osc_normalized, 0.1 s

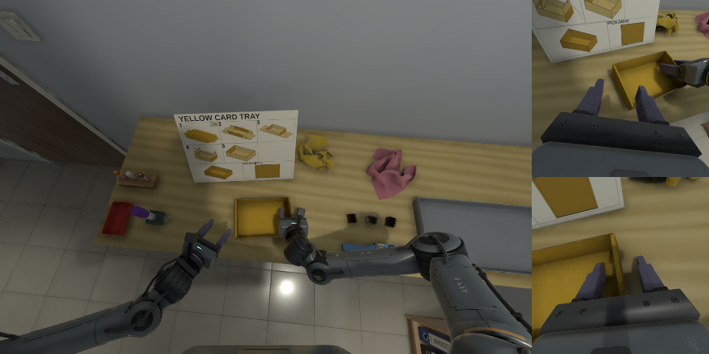R 386 -94 811, 70 1 -71, 2 -100 0, 56. L 307 153 926, 71 -35 -61, -45 -89 -1, 56. Base. Head 0 69. Camera 216 0 1629, 36 0 -93, 0 -100 0

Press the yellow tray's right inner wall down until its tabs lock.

[-0.035, -0.005, 0.125, 0.012, -0.032, 0.112, -0.20, 0.000, 0.000, 0.000, 0.000, 0.000, 0.000, -0.20, 0.000, 0.000, 0.000, 0.000, 0.000]
